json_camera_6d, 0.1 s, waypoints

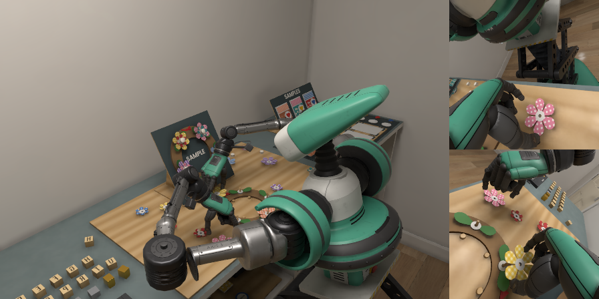R -28 155 1361, 2 89 45, -57 38 -73, 35, tips 15 12 124, 15 81 126, 7 44 71, -10 40 63, -21 39 57. L -8 262 1184, 2 89 45, -100 3 -1, 45, tips 15 -6 125, 15 -88 126, 6 -43 74, -10 -40 66, -22 -39 59. Base. Camera 829, -2 -89 -45
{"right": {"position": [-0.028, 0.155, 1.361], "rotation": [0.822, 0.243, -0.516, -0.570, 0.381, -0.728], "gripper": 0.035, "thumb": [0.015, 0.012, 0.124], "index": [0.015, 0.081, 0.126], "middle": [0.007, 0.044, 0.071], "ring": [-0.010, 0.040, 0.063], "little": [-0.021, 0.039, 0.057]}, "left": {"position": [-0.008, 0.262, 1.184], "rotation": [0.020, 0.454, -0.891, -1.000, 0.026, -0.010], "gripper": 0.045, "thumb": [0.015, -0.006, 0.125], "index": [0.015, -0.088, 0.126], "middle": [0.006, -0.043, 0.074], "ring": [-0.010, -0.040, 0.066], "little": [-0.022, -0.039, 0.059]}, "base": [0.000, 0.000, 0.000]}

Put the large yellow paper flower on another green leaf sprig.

{"right": {"position": [-0.021, 0.161, 1.360], "rotation": [0.829, 0.241, -0.505, -0.559, 0.385, -0.734], "gripper": 0.021, "thumb": [0.015, 0.015, 0.124], "index": [0.015, 0.080, 0.126], "middle": [0.007, 0.044, 0.071], "ring": [-0.010, 0.041, 0.063], "little": [-0.021, 0.039, 0.057]}, "left": {"position": [-0.008, 0.262, 1.184], "rotation": [0.032, 0.454, -0.890, -0.999, 0.032, -0.020], "gripper": 0.044, "thumb": [0.015, -0.005, 0.125], "index": [0.015, -0.087, 0.126], "middle": [0.006, -0.043, 0.073], "ring": [-0.010, -0.040, 0.065], "little": [-0.021, -0.039, 0.059]}, "base": [0.000, 0.000, 0.000]}
